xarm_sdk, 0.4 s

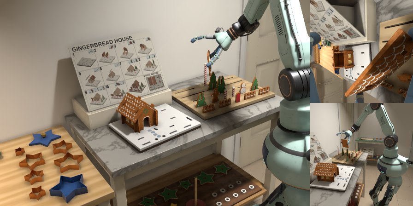R 390 -341 1106, 78 19 -59, -60 0 -80, 142, tips 0 -82 144, 81 41 141, -81 41 141. Camera 101 1226 1628, 30 -85 -44, -95 -31 -5
arm.set_servo_cartesian([390.5, -340.9, 1105.5, -126.4, 6.6, -81.1])
arm.set_gripper_position(850)
arm.move_thumb(0.0, -82.3, 144.2)
arm.move_index(80.9, 40.9, 140.7)
arm.move_middle(-80.8, 41.1, 141.1)

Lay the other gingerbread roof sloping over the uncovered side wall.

arm.set_servo_cartesian([453.2, -235.6, 1087.4, -138.4, 8.1, -59.0])
arm.move_thumb(0.0, -82.5, 144.1)
arm.move_index(65.4, 37.7, 146.5)
arm.move_middle(-65.2, 37.6, 147.1)
